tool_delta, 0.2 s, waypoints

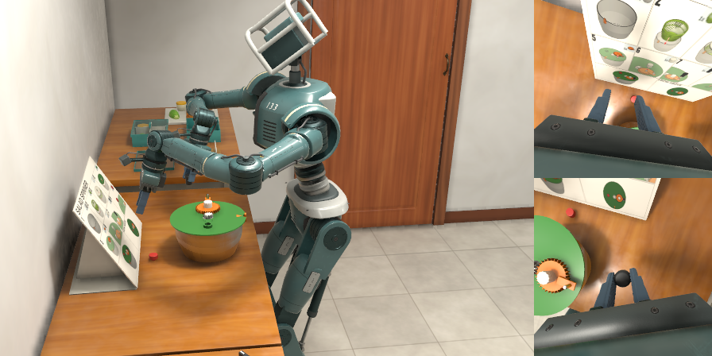R -266 831 1977, -27 94 -21, -61 0 79, 25. L -368 786 1652, -34 94 -6, -17 0 99, 42. Base. Camera 1007, 0 39 92, 100 0 0

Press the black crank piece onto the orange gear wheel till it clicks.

R495449480505500486475 L500500500500500500500 B500500500
